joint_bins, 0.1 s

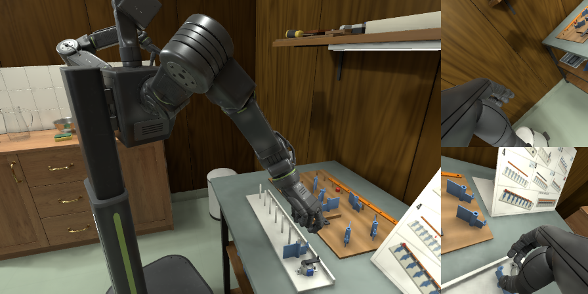R joints 31 120 -79 126 39 -47 129, 245 -559 898, 9 10 -99, 18 -98 -8, 27, tips 13 20 105, 19 59 105, 5 59 105, -8 34 55, -18 34 49. L joints 56 129 -25 125 137 -69 -12, 291 360 1231, 0 0 -100, -90 43 0, 81, tips 13 10 103, 18 -89 104, 3 -90 105, -11 -90 102, -24 -88 86. Torso joints 730. Camera -208 -868 1310, 52 77 -36, 82 -58 -4

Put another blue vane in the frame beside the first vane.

124 127 132 125 124 139 110 85 128 128 128 128 128 128 128 128 128 128 128 128 128 128 128 128 128 128 128 128 128 128 255 128 128 128 128 128 128 128 128 128 128 128 128 128 128 128 128
